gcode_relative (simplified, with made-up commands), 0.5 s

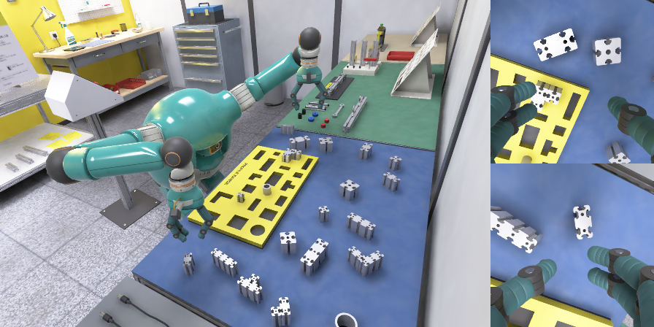R 505 -345 98, 5 -10 -99, -75 -66 3, 29, tips 0 -23 145, 12 22 147, -12 22 147. L 421 286 210, -1 0 -100, 84 54 -1, 67, tips 0 43 145, 12 -41 147, -12 -41 147. Base. Camera 1031 -585 655, -64 55 -55, 70 71 -11

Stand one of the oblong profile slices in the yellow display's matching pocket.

T1 G91 G1 X9.9 Y-35.8 Z-12.8 A4.8 B2.6 C3.4 S28.7
T2 G91 G1 X0.0 Y0.0 Z0.0 A0.0 B0.0 C0.0 S67.1
